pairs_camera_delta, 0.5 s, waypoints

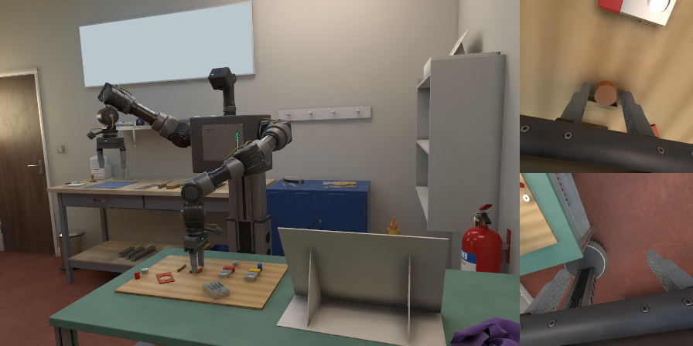R -629 -33 1645, 4 99 14, -92 -2 39, 110. L -229 345 1424, 4 99 14, -28 14 -95, 46. Base. Camera 557, -4 -99 -14

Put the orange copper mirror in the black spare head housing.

R: position x=+0 y=+0 z=+0 | L: position x=+0 y=+0 z=+0 rotation rx=+0.1 ry=+0.3 rz=+0.4 grip=-46 | base forward=+0 left=+0 turn_left=+0.0
